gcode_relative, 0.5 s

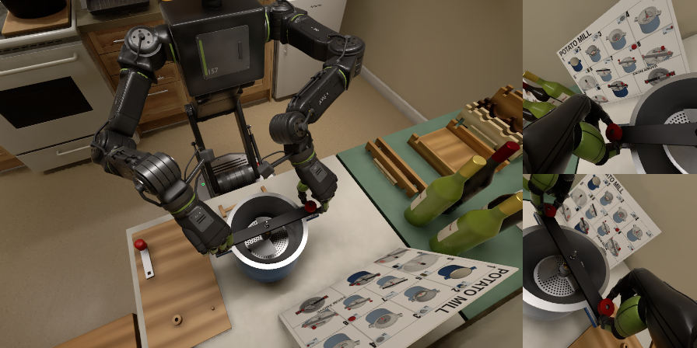R 611 -213 184, 1 0 -100, 89 46 1, 13, tips 13 28 124, 15 66 126, 6 44 63, -10 42 56, -22 42 51. L 615 34 182, -1 0 -100, -90 -44 1, 13, tips 16 -27 124, 15 -68 125, 6 -44 65, -10 -42 58, -22 -41 52. Base. Camera 849 -214 759, -53 24 -81, 41 91 0

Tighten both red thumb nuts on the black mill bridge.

T1 G91 G1 X-0.9 Y-1.6 Z-0.1 A0.6 B0.7 C-53.1 S0.0
T1 M100 (middle) 0.1 0.9 -1.1
T1 M100 (ring) -0.1 1.2 -0.8
T2 G91 G1 X0.8 Y-0.9 Z0.1 A-0.2 B-0.8 C-52.8 S0.0
T2 M100 (thumb) -0.8 -3.2 -0.5
T2 M100 (index) 0.0 3.4 -1.0
T2 M100 (ring) 0.1 -0.1 -1.0
